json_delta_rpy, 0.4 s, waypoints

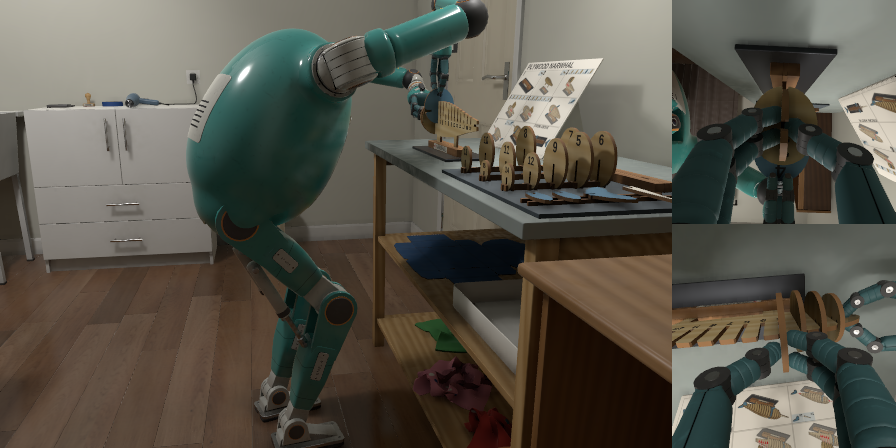R 506 58 990, 3 9 -100, 25 96 9, 2, tips 0 -9 145, 12 9 146, -12 10 146. L 531 160 904, -20 -86 -47, 97 -23 1, 0, tips 0 9 145, 12 -8 146, -12 -8 146. Base. Camera -442 -1494 1017, 35 90 -24, 93 -37 -1

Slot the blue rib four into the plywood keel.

{"right": {"position": {"x": -0.3, "y": 0.4, "z": 3.8}, "rotation": {"roll": -0.3, "pitch": 0.1, "yaw": 0.0}, "grip": 0.07, "thumb": {"thumb_x": 0.0, "thumb_y": -4.5, "thumb_z": 0.0}, "index": {"index_x": 0.0, "index_y": 4.0, "index_z": -0.1}, "middle": {"middle_x": 0.0, "middle_y": 4.0, "middle_z": -0.1}}, "left": {"position": {"x": 0.0, "y": 0.6, "z": 0.4}, "thumb": {"thumb_x": 0.0, "thumb_y": -20.1, "thumb_z": -11.0}, "index": {"index_x": 0.0, "index_y": 15.8, "index_z": -7.3}, "middle": {"middle_x": 0.0, "middle_y": 16.9, "middle_z": -8.9}}}
